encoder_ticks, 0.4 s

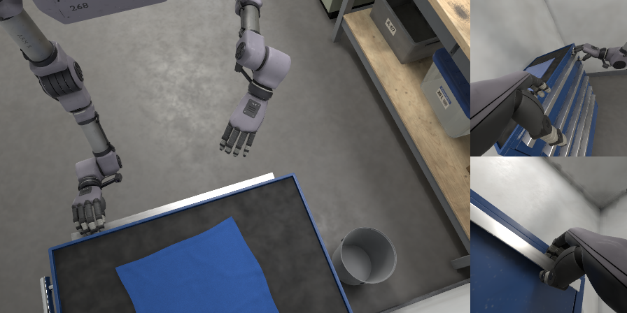R joints -6 -5 41 -3 80 -4, 399 -216 97, 98 1 -22, 22 0 98, 23, tips 15 29 124, 22 67 125, 5 67 125, -13 67 121, -31 63 109. L joints -35 23 137 49 -58 -32, 280 203 206, 8 -23 -97, -71 68 -21, 88, tips 15 5 125, 25 -98 126, 5 -98 125, -15 -99 122, -38 -96 106. Torso joints 654. Base. Camera 755 48 1188, -38 13 -91, 30 95 1
1979,1991,2509,2013,2954,2007,23,15,29,124,22,67,125,5,67,125,-13,67,121,-31,63,109,1648,2311,3607,2601,1386,1686,88,15,5,125,25,-98,126,5,-98,125,-15,-99,122,-38,-96,106,654,0,0,2048

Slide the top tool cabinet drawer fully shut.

1974,1991,2514,2013,2952,2008,38,15,21,124,23,74,125,5,74,125,-13,73,121,-33,73,109,1647,2311,3608,2600,1386,1687,88,15,4,125,25,-98,126,5,-99,125,-16,-99,122,-38,-96,106,654,0,0,2048
